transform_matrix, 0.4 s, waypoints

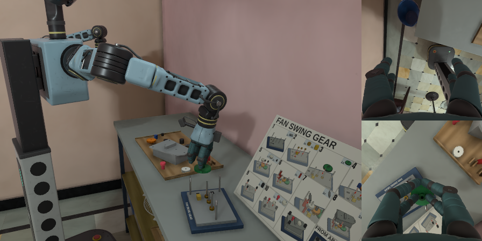R 302 -557 127, -11 19 -98, 87 50 0, 0, tips 19 -7 130, 19 6 130, -19 15 131, -19 -13 131. L 342 334 298, 0 0 -100, 0 -100 0, 112, tips 19 66 131, 19 -66 131, -19 -66 131, -19 66 131. Base. Camera -240 -1246 555, 54 78 -31, 82 -57 -1
right matrix: -0.487 0.867 -0.105 0.302 0.846 0.498 0.189 -0.557 0.216 0.003 -0.976 0.127; gripper: 0.000; thumb: 0.019 -0.007 0.130; index: 0.019 0.006 0.130; middle: -0.019 0.015 0.131; ring: -0.019 -0.013 0.131
left matrix: 1.000 0.000 -0.002 0.342 0.000 -1.000 -0.001 0.334 -0.002 0.001 -1.000 0.298; gripper: 0.112; thumb: 0.019 0.066 0.131; index: 0.019 -0.066 0.131; middle: -0.019 -0.066 0.131; ring: -0.019 0.066 0.131
base: 0.000 0.000 0.000

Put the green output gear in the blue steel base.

right matrix: -0.487 0.867 -0.108 0.255 0.848 0.499 0.180 -0.661 0.210 -0.004 -0.978 0.115; thumb: 0.019 -0.006 0.129; index: 0.019 0.002 0.129; middle: -0.019 0.011 0.130; ring: -0.019 -0.009 0.130
left matrix: 1.000 0.000 -0.002 0.342 0.000 -1.000 -0.001 0.333 -0.002 0.001 -1.000 0.298
